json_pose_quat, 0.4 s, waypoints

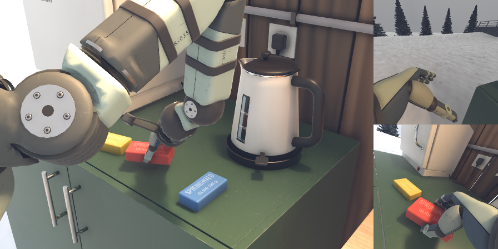R 419 -293 43, 21 45 -87, 96 -26 9, 45, tips 12 9 104, 18 67 105, 3 67 105, -10 68 102. L 524 407 207, 60 -47 -64, -65 -76 -5, 81, tips 13 10 103, 18 -89 104, 3 -89 105, -11 -90 102. Camera -379 -349 521, 89 -3 -46, -4 -100 -2
{"right": {"position": [0.419, -0.293, 0.043], "rotation": [0.118, -0.760, -0.598, -0.228], "gripper": 0.045, "thumb": [0.012, 0.009, 0.104], "index": [0.018, 0.067, 0.105], "middle": [0.003, 0.067, 0.105], "ring": [-0.010, 0.068, 0.102]}, "left": {"position": [0.524, 0.407, 0.207], "rotation": [0.126, 0.848, -0.322, 0.402], "gripper": 0.081, "thumb": [0.013, 0.010, 0.103], "index": [0.018, -0.089, 0.104], "middle": [0.003, -0.089, 0.105], "ring": [-0.011, -0.090, 0.102]}}

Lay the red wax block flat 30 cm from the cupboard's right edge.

{"right": {"position": [0.410, -0.299, 0.036], "rotation": [0.119, -0.758, -0.600, -0.227], "gripper": 0.030, "thumb": [0.013, 0.025, 0.102], "index": [0.018, 0.058, 0.104], "middle": [0.003, 0.062, 0.104], "ring": [-0.011, 0.066, 0.102]}, "left": {"position": [0.525, 0.407, 0.207]}}
